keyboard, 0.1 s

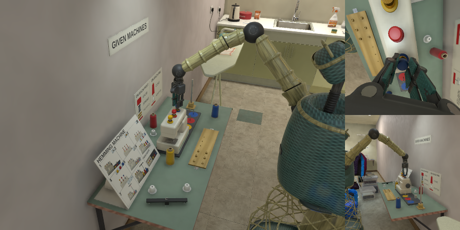R 49 915 1586, -1 100 0, -67 0 74, 25. Base. Camera 1933, 1 54 84, 100 -2 0

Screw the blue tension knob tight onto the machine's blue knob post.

> e11 x25
